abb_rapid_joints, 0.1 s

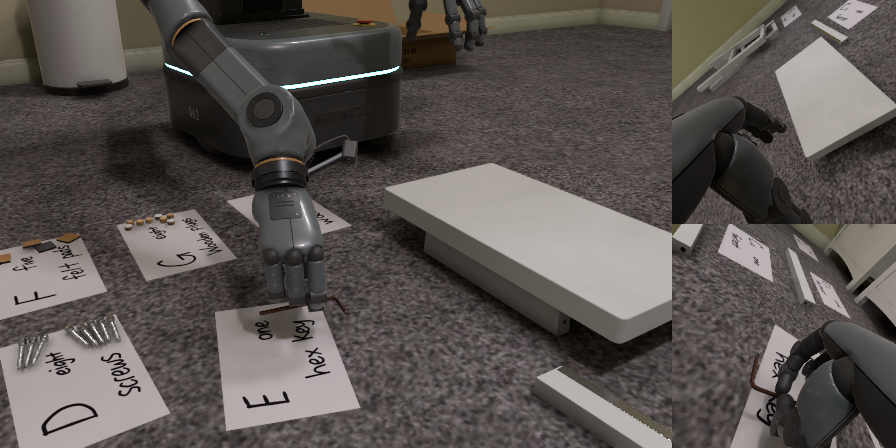R joints 29 29 -38 45 1 -34 72, 674 -388 30, 10 -2 -99, 87 -49 10, 0, tips 17 35 108, 24 49 109, 6 45 65, -13 42 58. L joints 22 32 -58 130 1 -98 69, 438 33 263, 0 0 -100, -100 0 0, 96, tips 17 13 122, 29 -106 123, 6 -107 125, -18 -107 121. Torso joints 24. Camera 1165 -704 403, -73 54 -42, 59 80 -1
T_ROB_R: MoveAbsJ [28.7,29.2,-37.5,45.2,1.1,-34.0,71.9], vmax, fine, tool0;
T_ROB_R: g_MoveTo 0.0;
T_ROB_R: Set_thumb [16.9,34.6,107.5];
T_ROB_R: Set_index [24.1,49.0,108.6];
T_ROB_R: Set_middle [5.6,44.7,65.0];
T_ROB_R: Set_ring [-13.5,42.3,57.8];
T_ROB_L: MoveAbsJ [21.6,31.7,-57.6,130.3,0.7,-97.7,68.6], vmax, fine, tool0;
T_ROB_L: g_MoveTo 96.0;
T_ROB_L: Set_thumb [16.9,12.6,122.0];
T_ROB_L: Set_index [29.1,-106.0,123.5];
T_ROB_L: Set_middle [5.6,-106.9,124.6];
T_ROB_L: Set_ring [-18.0,-107.0,121.0];
Set_torso [24.5];

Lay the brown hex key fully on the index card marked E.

T_ROB_R: MoveAbsJ [29.0,27.5,-36.0,39.9,-3.6,-33.9,78.7], vmax, fine, tool0;
T_ROB_R: Set_thumb [17.8,38.9,105.5];
T_ROB_R: Set_index [24.1,45.6,106.3];
T_ROB_R: Set_middle [5.6,44.2,65.3];
T_ROB_R: Set_ring [-13.4,42.3,57.7];
